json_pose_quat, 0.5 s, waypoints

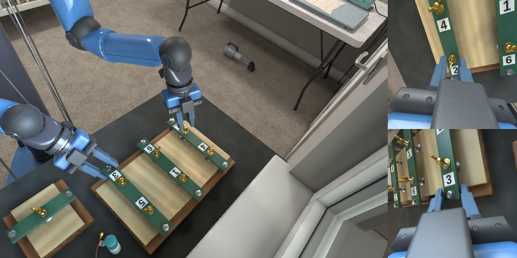R 502 123 912, 53 49 -69, 14 -86 -50, 33. L 522 367 961, 24 8 -97, -27 -95 -14, 24. Base. Camera 823 53 1521, -39 46 -80, 62 77 14
{"right": {"position": [0.502, 0.123, 0.912], "rotation": [0.267, -0.920, 0.008, -0.287], "gripper": 0.033}, "left": {"position": [0.522, 0.367, 0.961], "rotation": [0.056, -0.981, 0.145, -0.115], "gripper": 0.024}, "base": [0.000, 0.000, 0.000]}

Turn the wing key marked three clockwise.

{"right": {"position": [0.503, 0.123, 0.911], "rotation": [0.265, -0.920, 0.008, -0.287], "gripper": 0.024}, "left": {"position": [0.540, 0.259, 0.980], "rotation": [0.015, -0.991, -0.115, -0.067]}}
